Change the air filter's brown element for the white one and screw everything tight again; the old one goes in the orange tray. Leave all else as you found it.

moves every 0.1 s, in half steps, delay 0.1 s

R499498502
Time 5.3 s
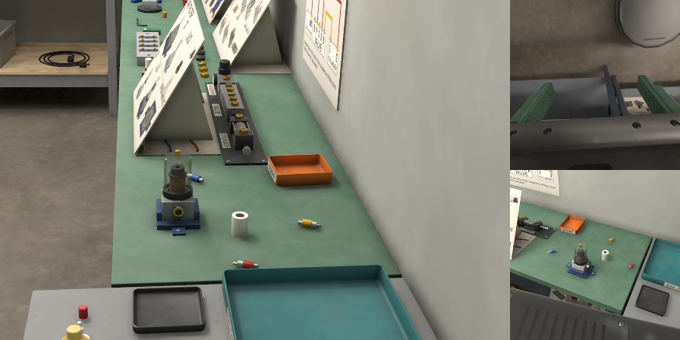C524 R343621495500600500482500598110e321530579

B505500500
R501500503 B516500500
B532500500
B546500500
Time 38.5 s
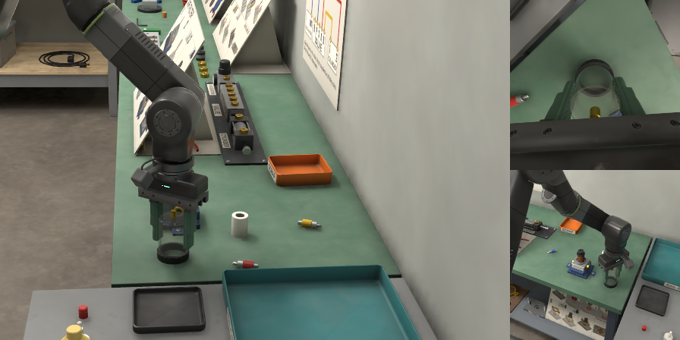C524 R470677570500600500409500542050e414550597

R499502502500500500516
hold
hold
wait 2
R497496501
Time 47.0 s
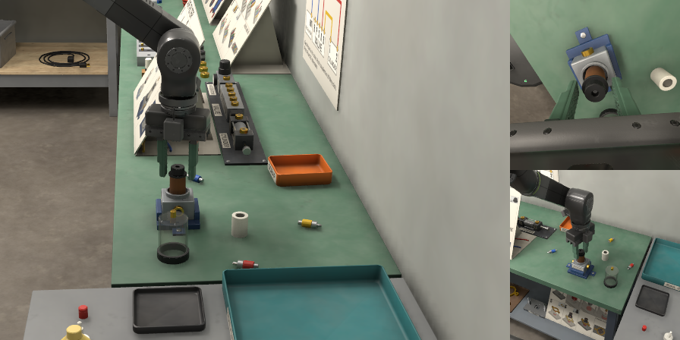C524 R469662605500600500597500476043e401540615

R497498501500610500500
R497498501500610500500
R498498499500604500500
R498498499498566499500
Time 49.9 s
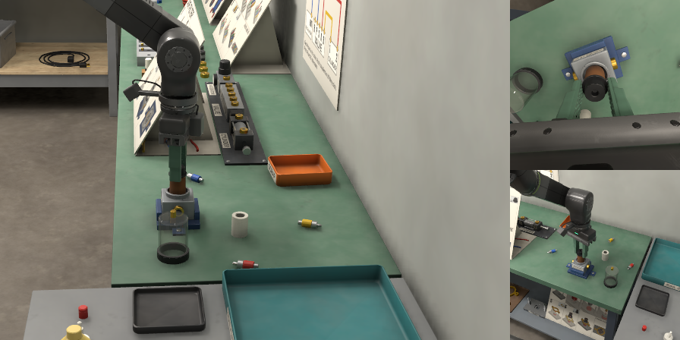C524 R469661605500600500502500600032e401540615

R497498501500388500500
R497498501500390500500
R497498501500390500500
R497498501500388500500
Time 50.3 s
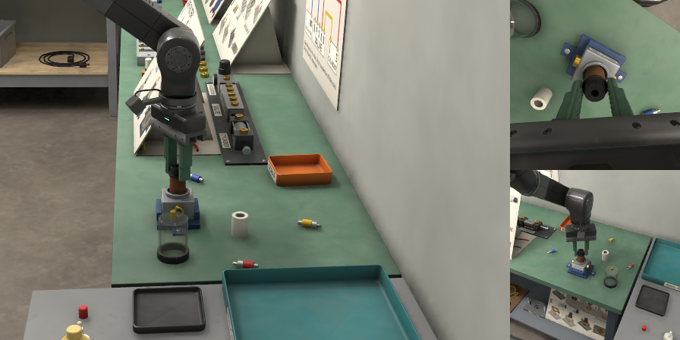C524 R469661605500600500428500569032e401540615

R497498501500388500500
R497498501500390500500
R497498501500390500500
R497498501500388500500
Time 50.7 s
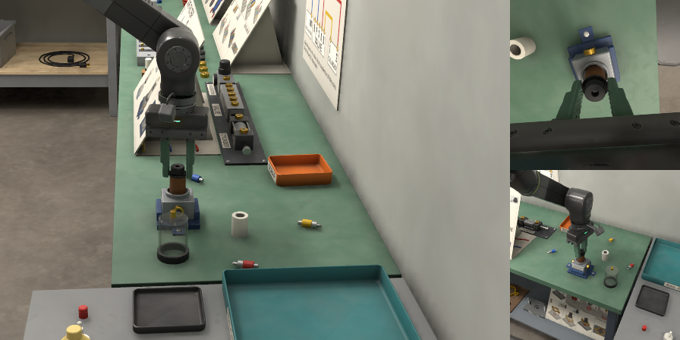C524 R469661605500600500400500493032e401540615

R497498501500388500500
R497498501500388500500
R497498501500388500500
R497498501500390500500
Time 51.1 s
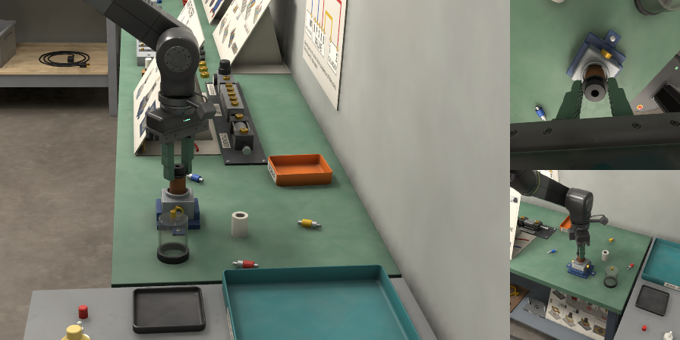C524 R469661605500600500438500422032e401540615

R497498501500414500500
R497498501500458500500
R497498501500488500500
hold
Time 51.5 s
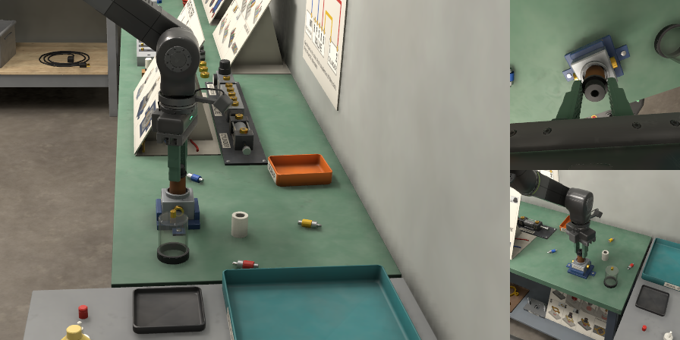C524 R469661605500600500483500401032e401540615

hold
R497498501500502500511
hold
hold
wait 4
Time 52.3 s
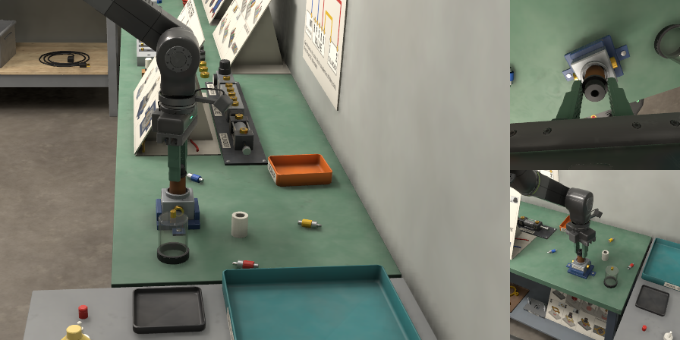C524 R469661605500600500483500402034e401540615

hold
R498498499500524500500
R498498499500568500500
R498500499500600500500
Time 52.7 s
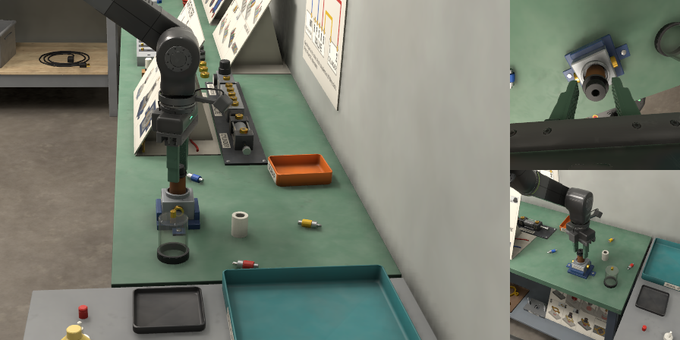C524 R469661605500600500469500405043e401540615

R498500499500610500500
R498498499500612500500
R497498501500612500500
R497498501500610500500
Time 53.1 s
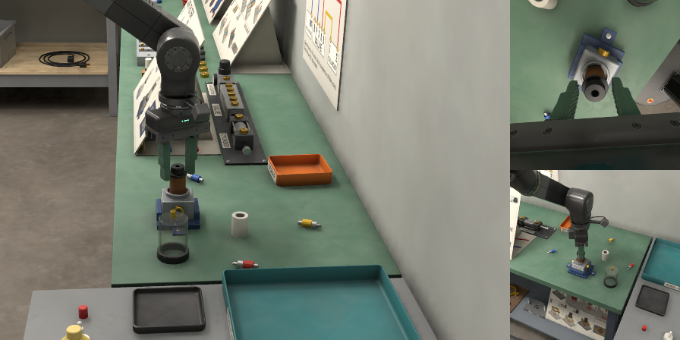C524 R469661605500600500415500448043e401540615

R497498501500610500500
R498498499500612500500
R498498499500612500500
R498498499500610500500
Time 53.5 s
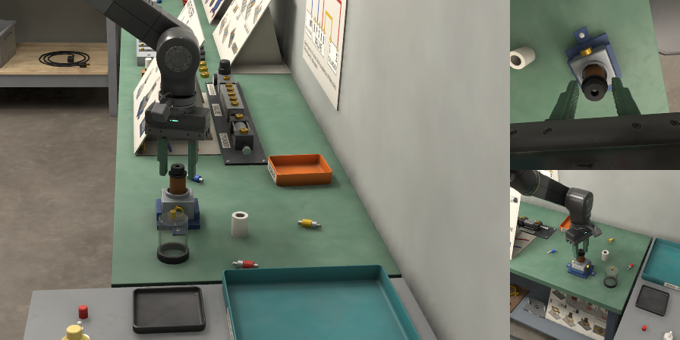C524 R469661605500600500404500528043e401540615

R498500499500610500500
R497500501500612500500
R497498501500612500500
R497498501500610500500
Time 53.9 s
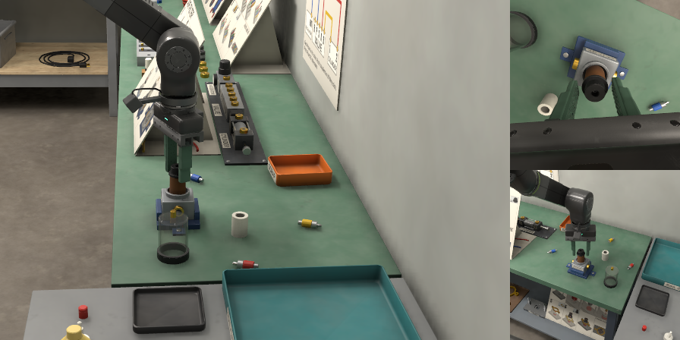C524 R469661605500600500455500589043e401540615

R498498499500610500500
R498498499500612500500
R498498499500612500500
R497498501500610500500
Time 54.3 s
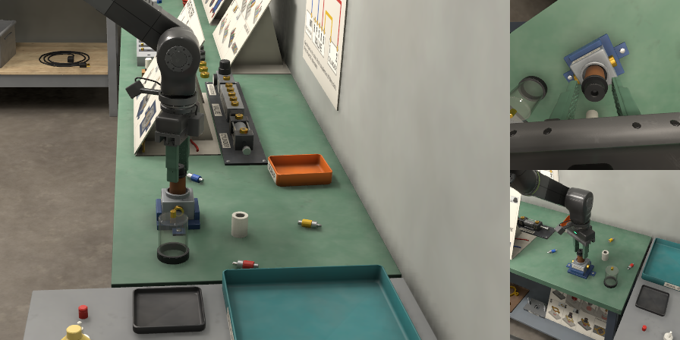C524 R469661605500600500545500589043e401540615

R497500501500610500500
R498500499500612500500
R498498499500612500500
R498498499500612500500
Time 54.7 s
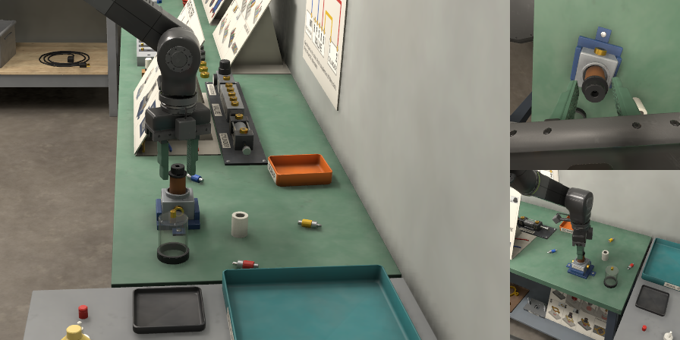C524 R469661605499600500593501537043e401540615

R497498501500610500500
R497498501500610500500
R497498501501612498500
R498498499498612499500
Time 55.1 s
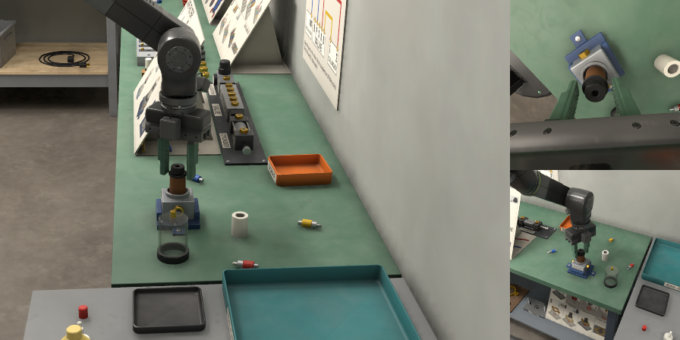C524 R469661605499600500590501457043e401540615

R498498499500610500500
R498500499500586500500
R498498499500542500500
hold
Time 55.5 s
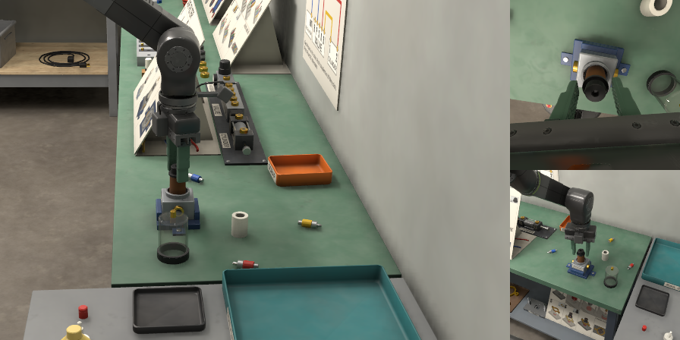C524 R469661605500600501535501406043e401540615

hold
R497500501500500500500
hold
hold
R498498499499500497460
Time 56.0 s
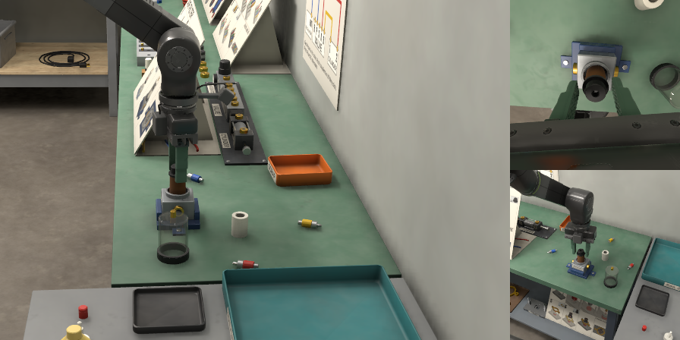C524 R469661605499600501530501405043e401540615

R498498499499500497460
R497498501500500500460
hold
R497498501500500500490
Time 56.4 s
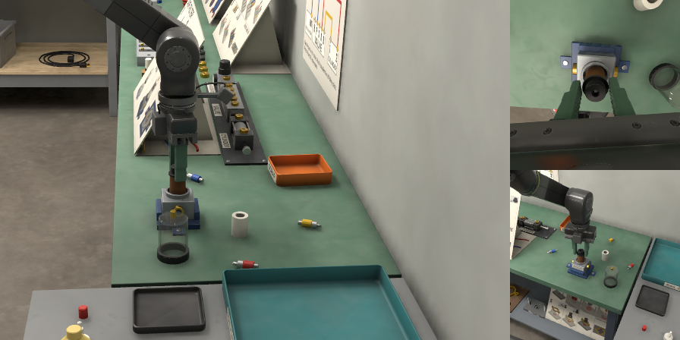C524 R469661605500600500530500405032e401540615

R497498501500500500490
R497498501502476501490
R497498501502432501500
R497498501500400500500
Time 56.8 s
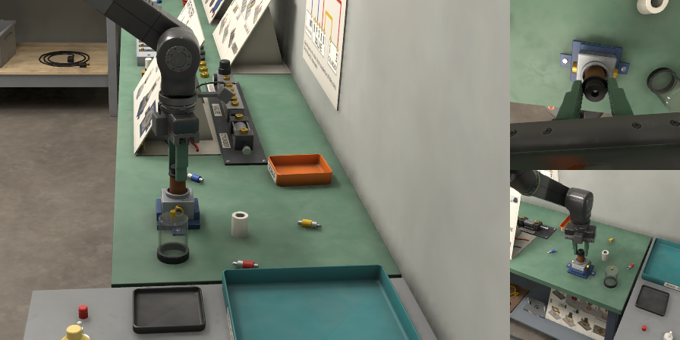C524 R469661605500600500543500410032e401540615

R497498501500390500500
R497498501500388500500
R497498501500388500500
R497498501500388500500
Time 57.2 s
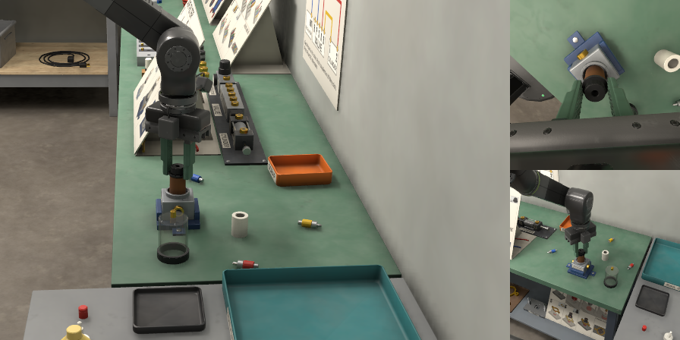C524 R469661605500600500598500480032e401540615

R497498501500388500500
R497498501500390500500
R497498501500390500500
R497498501500388500500
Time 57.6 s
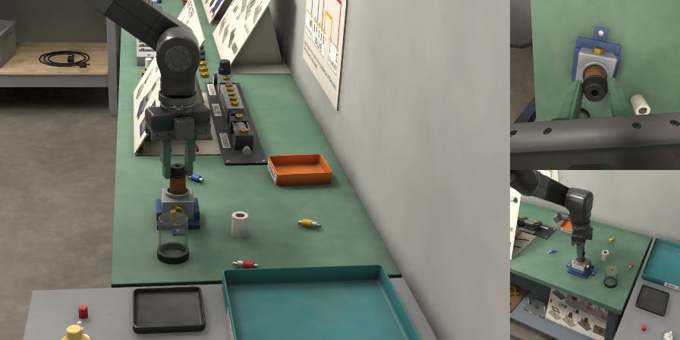C524 R469661605500600500587500549032e401540615

R497498501500388500500
R497498501500390500500
R497498501500390500500
R497498501500388500500
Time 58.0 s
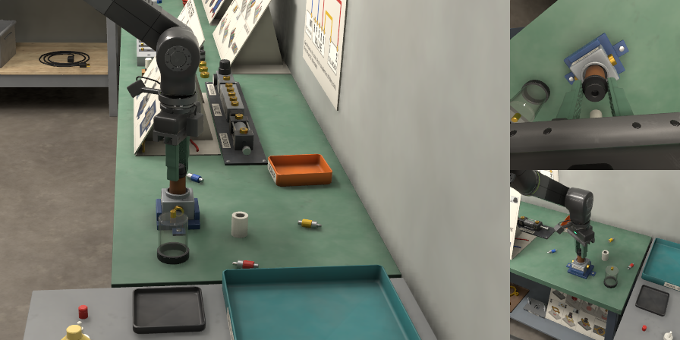C524 R469661605500600500522500597032e401540615

R497498501500388500500
R497498501500388500500
R497498501500388500500
R497498501500390500500
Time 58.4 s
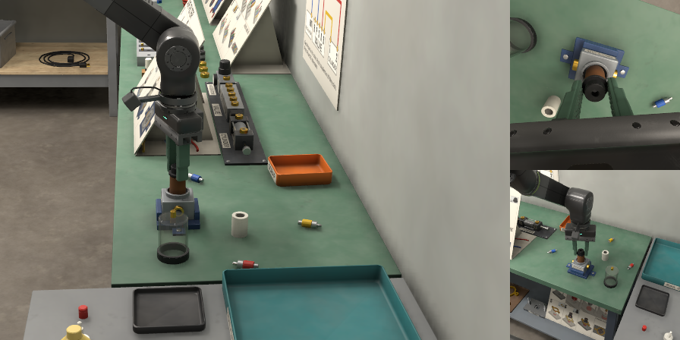C524 R469661605500600500435500576032e401540615

R497498501500390500500
R497498501500388500500
R497498501500388500500
R497498501500388500500
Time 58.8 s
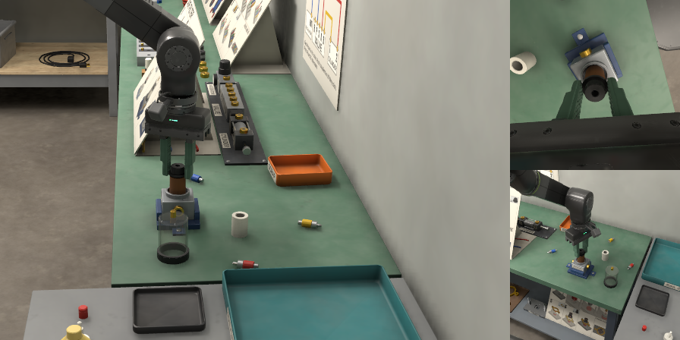C524 R469661605500600500401500513032e401540615

R497498501500390500500
R497498501500390500500
R497498501501388498500
R497498501501388498500
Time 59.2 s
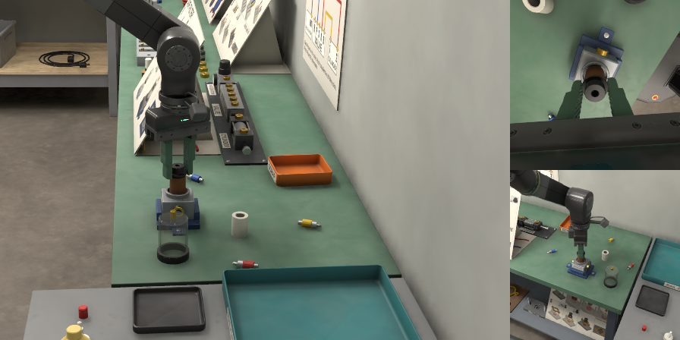C524 R469661605500600500430500429032e401540615

R497498501500388500500
R497498501500414500500
R497498501500458500500
hold
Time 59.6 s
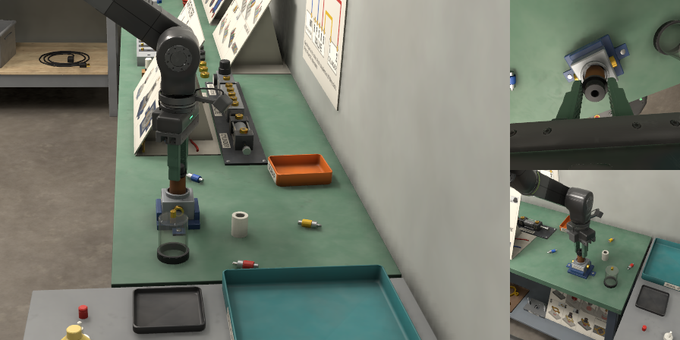C524 R469661605500600500482500402032e401540615

hold
R497498501500500500511
hold
hold
hold
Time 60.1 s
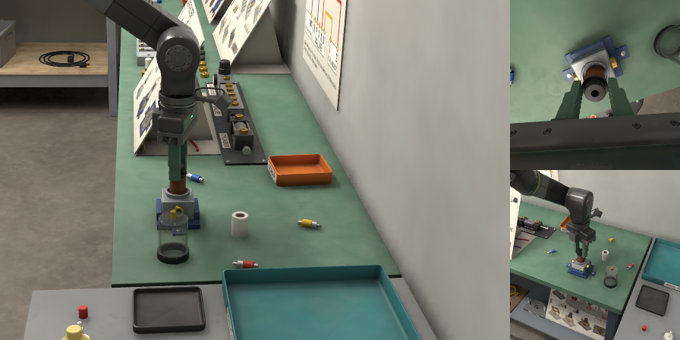C524 R469661605500600500483500401042e401540615

R498498499500508500500
R498500499500546500500
R498500499500588500500
R497498501500608500500
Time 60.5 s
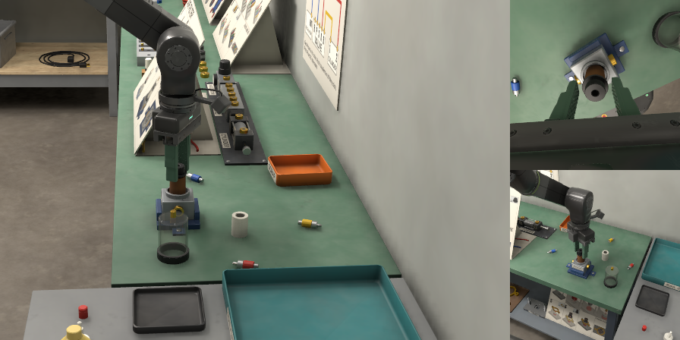C524 R469661605500600500461500408043e401540615

R497498501500610500500
R498498499500610500500
R498498499500612500500
R498498499500612500500
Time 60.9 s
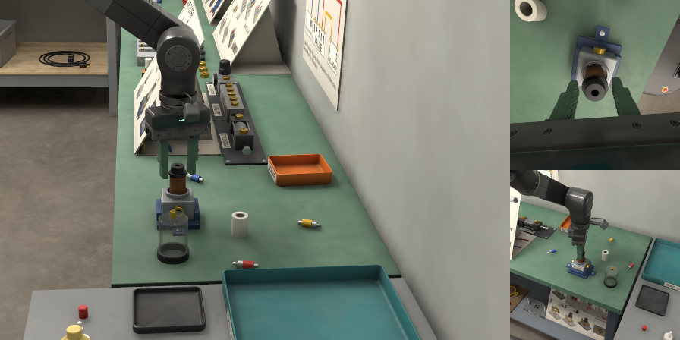C524 R469661605500600500406500466043e401540615

R497498501500610500500
R497498501498610499500
R498498499498612499500
R498500499500612500500
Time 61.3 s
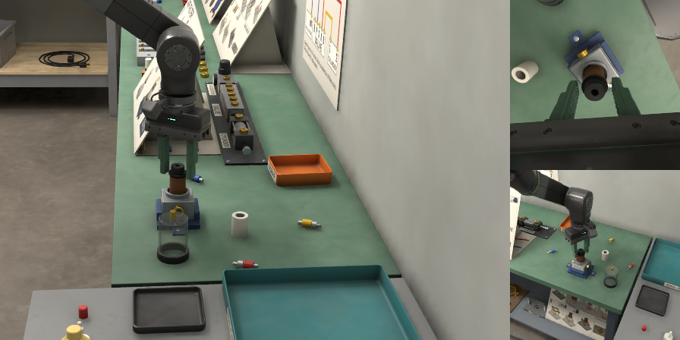C524 R469661605500600499411500546043e401540615

R498500499500612500500
R497498501500610500500
R497498501500610500500
R498498499500612500500
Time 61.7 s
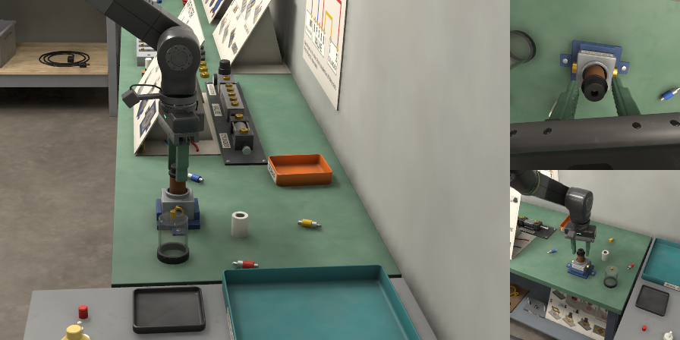C524 R469661605500600500474500597043e401540615

R498500499500612500500
R498498499501610498500
R497498501501610498500
R497498501500612500500
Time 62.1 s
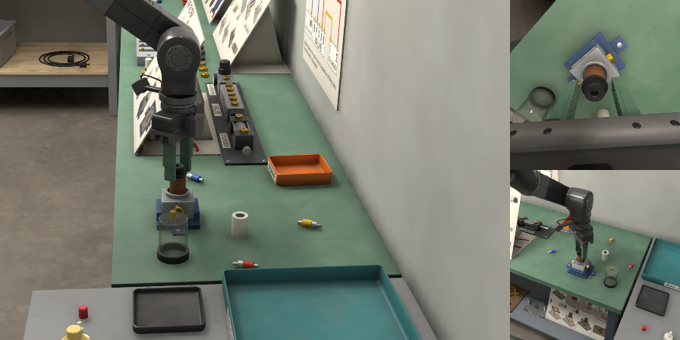C524 R469661605500600500554500584043e401540615

R497500501500612500500
R498498499500612500500
R498498499500610500500
R498498499500610500500
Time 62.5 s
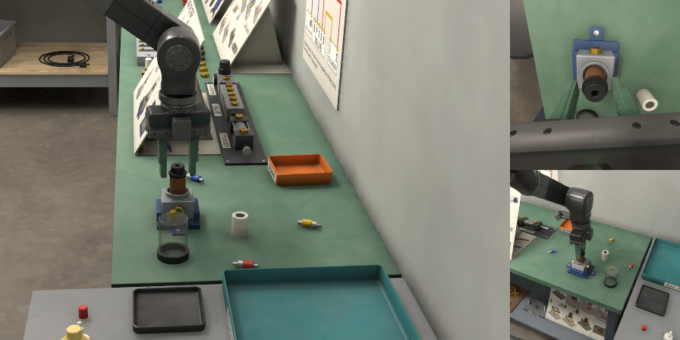C524 R469661605500600500599500517043e401540615

R497498501500612500500
R497498501500612500500
R498498499500610500500
R498500499500610500500
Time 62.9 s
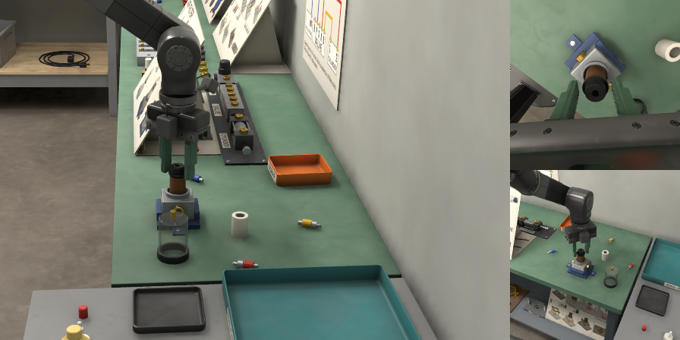C524 R469661605499600500579501439043e401540615

R498500499498604499500
R497498501498566499500
hold
hold
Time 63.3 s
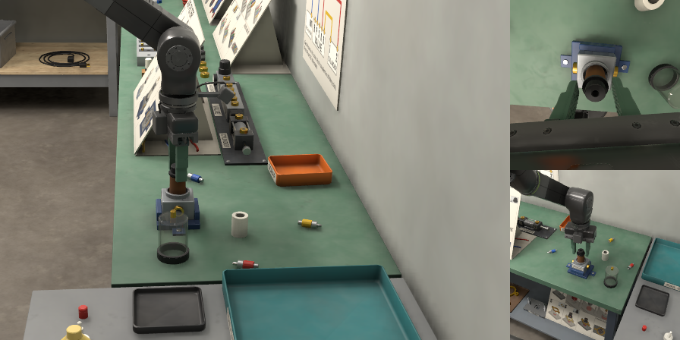C524 R469661605500600500531500405043e401540615

hold
R498500499500500500460
R498500499500500500460
R498498499501500498460
hold
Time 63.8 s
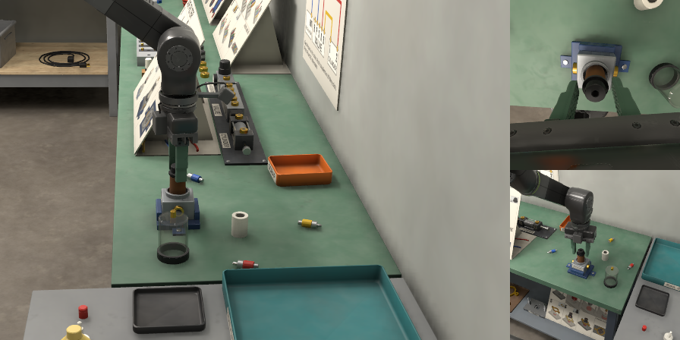C524 R469661605500600500531500405041e401540615

R497498501500500500467
hold
R497498501500476500500
R497498501500432500500
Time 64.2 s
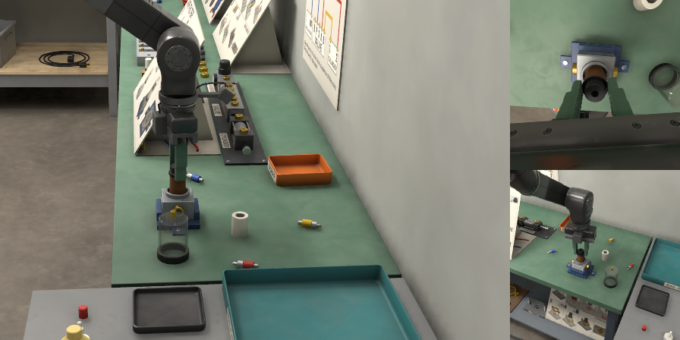C524 R469661605500600500532500405032e401540615

R497498501500400500500
R497498501500390500500
R497498501500388500500
R497498501500388500500
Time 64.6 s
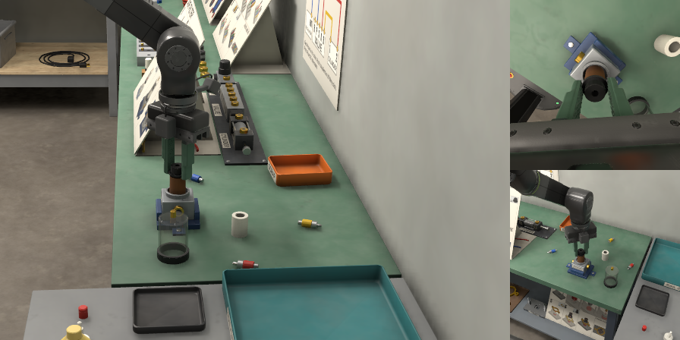C524 R469661605500600500592500460032e401540615

R497498501500390500500
R497498501500390500500
R498498499500388500500
R498498499500388500500
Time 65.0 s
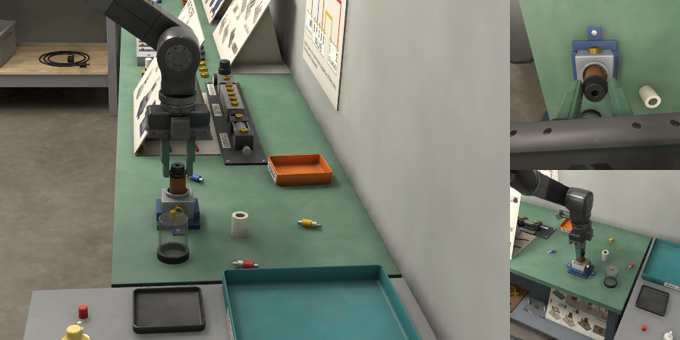C524 R469661605500600500595500531032e401540615

R498498499500388500500
R497498501500390500500
R497498501500390500500
R497498501500388500500
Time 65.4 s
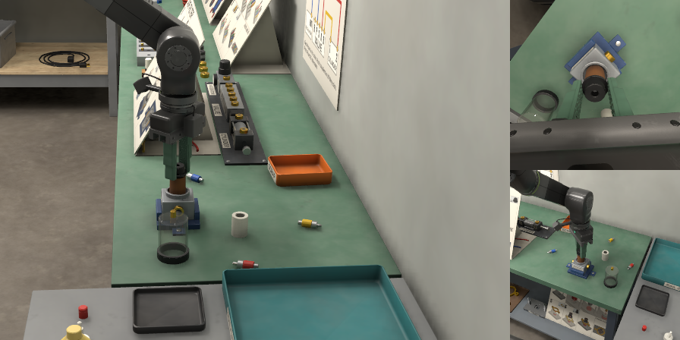C524 R469661605500600500542500591032e401540615

R497498501500388500500
R497498501500388500500
R499498502500388500500
R499498502500390500500
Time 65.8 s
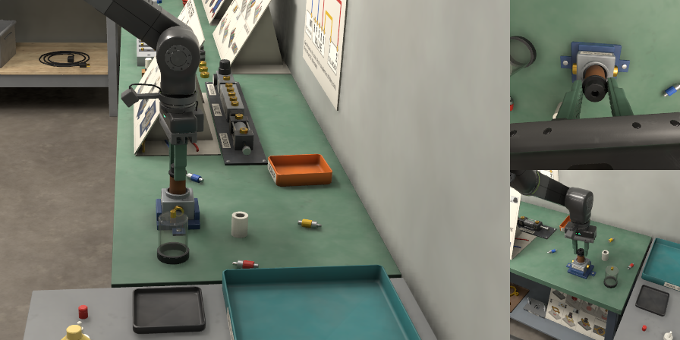C524 R469661605500600500461500592032e401540615

R499498502500390500500
R499498502500388500500
R499498502500388500500
R497498501500388500500
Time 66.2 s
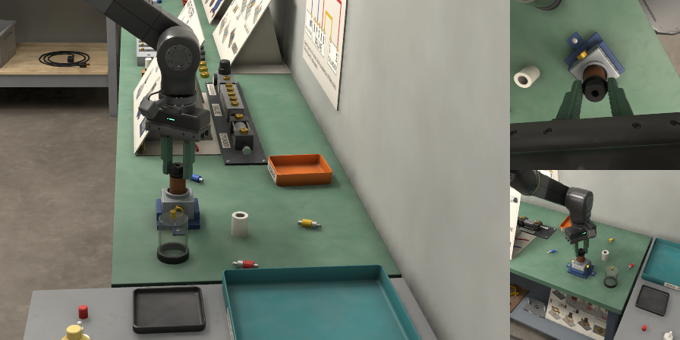C524 R469661605500600500406500534032e401540615

R497498501501388498500
R497498501500390500500
R497498501500390500500
R497498501500388500500
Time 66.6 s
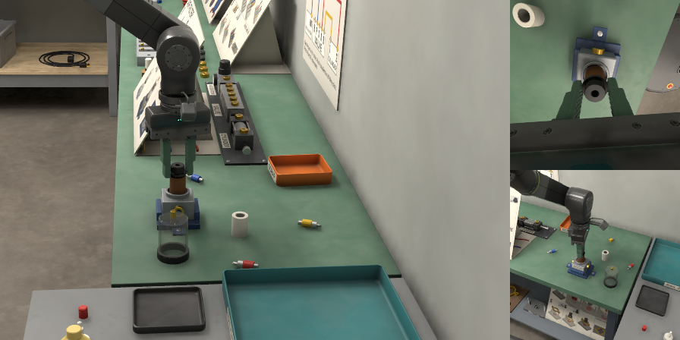C524 R469661605500600500411500454032e401540615

R497498501500388500500
R497498501500388500500
R497498501500414500500
R497498501500458500500
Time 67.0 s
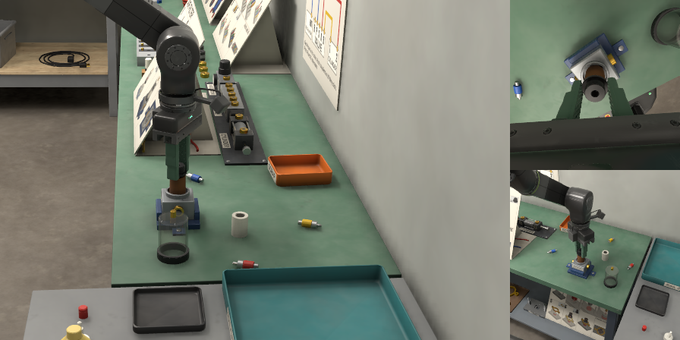C524 R469661605500600500473500404032e400540615

hold
hold
R497498501500500500511
hold
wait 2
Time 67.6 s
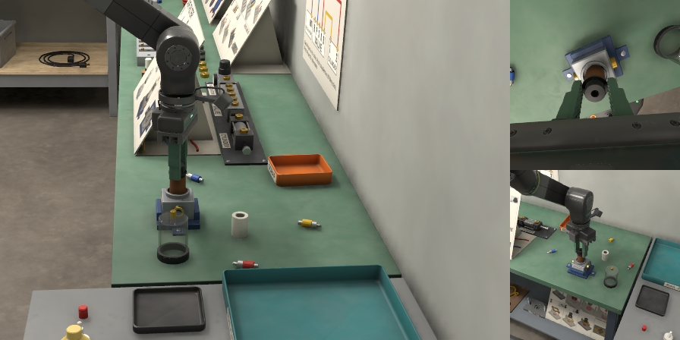C524 R469661605500600500483500401032e400540615

hold
hold
R498498499500508500500
R498498499500546500500
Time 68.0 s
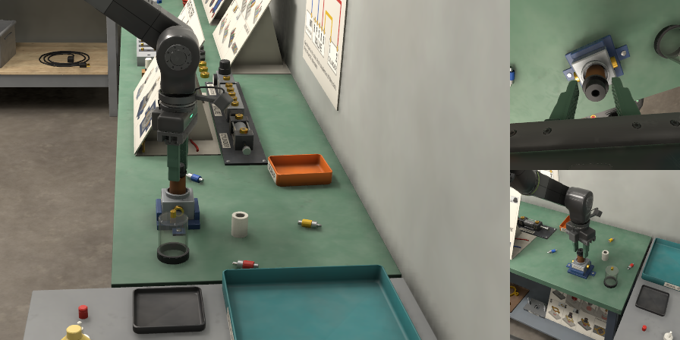C524 R469661605500600500481500402043e400540615

R497498501500588500500
R497496501500608500500
R498496499500610500500
R498496499500610500500
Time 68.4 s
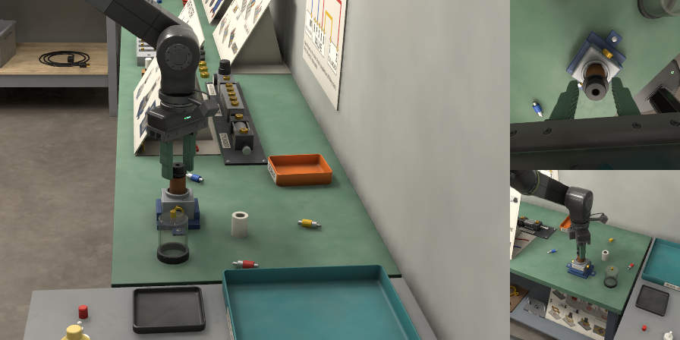C524 R469660605500600500427500431043e400540615

R498498499500612500500
R497498501500612500500
R497496501500612500500
R498496499500610500500
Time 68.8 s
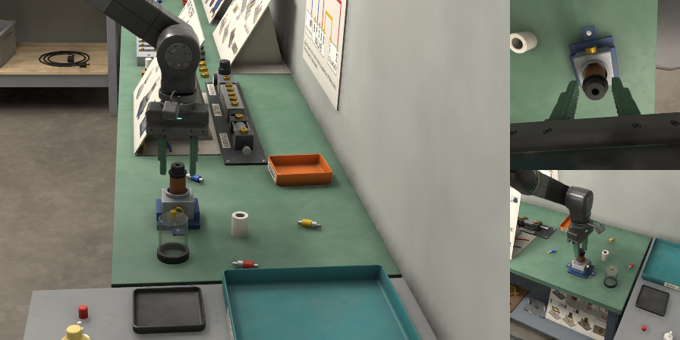C524 R469660605500600500402500518043e400540615

R498496499500610500500
R498498499500612500500
R497498501500612500500
R497498501500610500500
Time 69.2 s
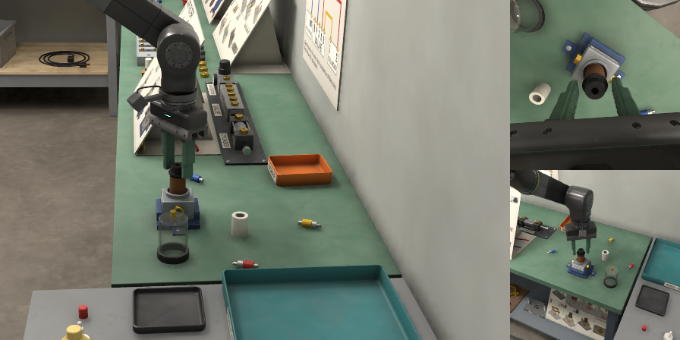C524 R469660605500600500438500578043e400540615

R498496499500610500500
R498496499500612500500
R496496499500612500500
R497498501500610500500
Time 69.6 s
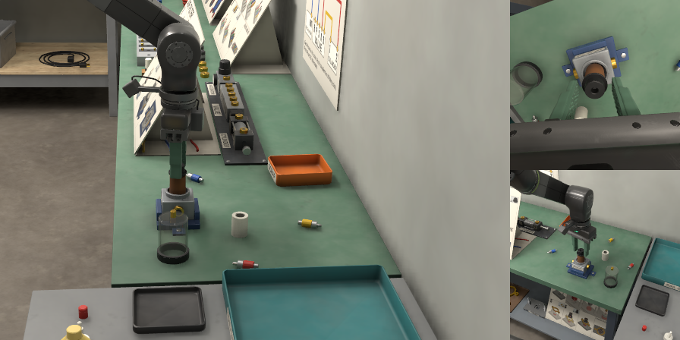C524 R469659605500600500516500599043e400540615

R497498501500610500500
R497496501500612500500
R498496499500612500500
R498496499500612500500
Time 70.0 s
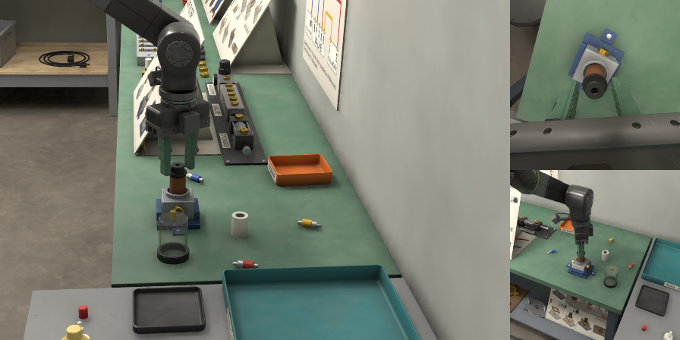C524 R469659605499600500583501555043e400539615

R498498499500610500500
R497498501498610499500
R497498501498612499500
R497496501501612498500
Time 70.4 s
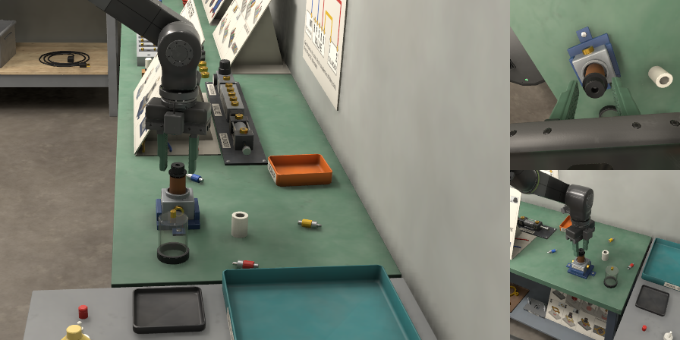C524 R469659605499600500597501476043e400539615

R498496499501610498500
R498496499500610500500
R498496499500604500500
R498498499500566500500
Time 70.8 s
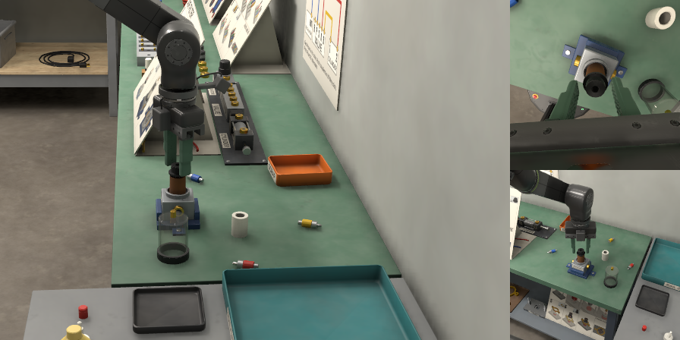C524 R469658605500600500548500413043e399539615

R497498501500524500500
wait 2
R498500499500500500460
R498500499500500500460
R498498499500500500460
